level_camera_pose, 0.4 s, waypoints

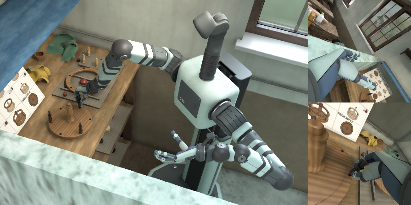R -247 1480 1411, -17 97 -17, -73 -1 68, 11, tips 12 27 105, 20 50 105, 5 50 106, -8 36 47. L 144 1108 877, -80 -10 59, 60 -25 76, 81, tips 13 10 103, 18 -89 104, 3 -89 105, -11 -90 102. Base. Camera 1553, 7 72 70, 100 -9 0
R438870603483597483427499568011t500500500i500500500m500500500r500500500 L536777469420490559560475576081t500500500i500500500m500500500r500500500 B500500500

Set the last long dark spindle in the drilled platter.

R438873603483597483427499568000t500514495i499493497m500491496 L536777470420490559560475576081
